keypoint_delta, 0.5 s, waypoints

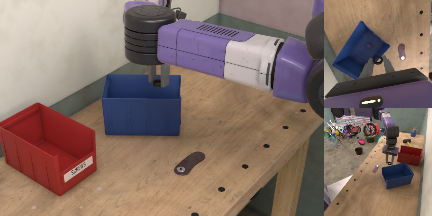R -9 732 1286, 1 100 -1, 78 -1 -62, 33. Camera 920, 0 54 84, 100 0 0

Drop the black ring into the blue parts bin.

R470584548502500498493502505
